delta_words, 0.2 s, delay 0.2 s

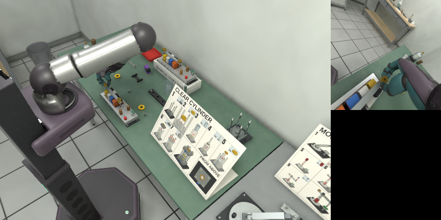R -335 919 1002, -2 100 0, -88 -2 48, 16, tips 15 31 124, 24 62 125, 6 63 124, -10 42 57, -22 42 51. Base. Camera 1009, 0 75 66, 100 0 0

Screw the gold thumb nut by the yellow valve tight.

R right 0 tipaway 1 cw 63 close 15t501514496i499493498m500494498r500501499l500500500 B500500500
